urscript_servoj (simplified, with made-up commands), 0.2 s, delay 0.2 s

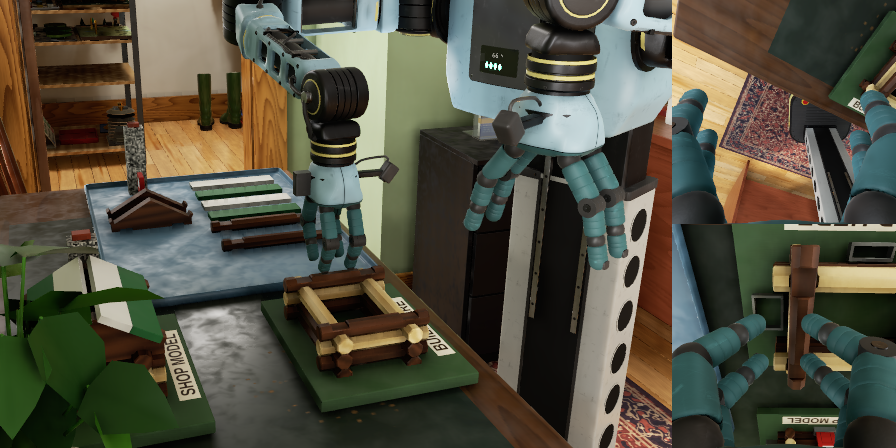R joints 89 35 -104 109 84 -77 10, 421 -92 96, 0 0 -100, 43 90 0, 26, tips 19 -21 130, 19 21 131, -19 22 131, -19 -21 131. L joints 101 52 -91 92 -83 97 -50, 508 265 254, 0 0 -100, 0 -100 0, 112, tips 19 66 131, 19 -66 131, -19 -66 131, -19 66 131. Torso joints 695. Base. Camera 1165 617 527, -68 -64 -35, -69 72 1
right: servoj([1.5579, 0.6073, -1.8085, 1.8977, 1.4716, -1.3435, 0.1814])
right: rq_move(195)
right: set_thumb([0.019, -0.021, 0.130])
right: set_index([0.019, 0.021, 0.131])
right: set_middle([-0.019, 0.022, 0.131])
right: set_ring([-0.019, -0.021, 0.131])
left: servoj([1.7628, 0.9152, -1.5914, 1.6089, -1.4474, 1.6968, -0.8705])
left: rq_move(0)
left: set_thumb([0.019, 0.066, 0.131])
left: set_index([0.019, -0.066, 0.131])
left: set_middle([-0.019, -0.066, 0.131])
left: set_ring([-0.019, 0.066, 0.131])
set_torso([0.695])
set_base([0.000, 0.000, 0.0000])

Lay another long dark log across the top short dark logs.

right: servoj([1.5901, 1.0570, -1.9073, 2.2346, 1.3746, -1.3183, 0.0911])
right: set_thumb([0.019, -0.021, 0.131])
left: servoj([1.7637, 0.9149, -1.5911, 1.6083, -1.4471, 1.6979, -0.8708])
set_base([0.000, 0.000, 0.0002])
